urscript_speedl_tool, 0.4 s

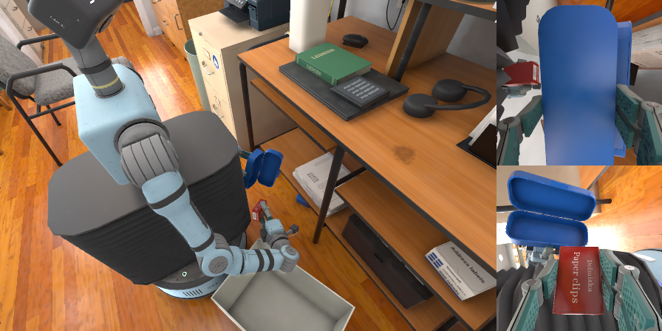R -19 838 476, -28 32 91, 0 94 -33, 48. L -72 827 689, 73 28 -62, 58 23 78, 79. Camera 1247, -7 76 64, 100 10 0

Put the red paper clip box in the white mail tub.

speedl(in_tool([-0.066, 0.110, -0.185, -0.57, -0.19, -0.26]), a=5) # right
rq_move(171) # right
speedl(in_tool([-0.032, -0.014, -0.001, 0.01, -0.07, 0.03]), a=5) # left
rq_move(107) # left
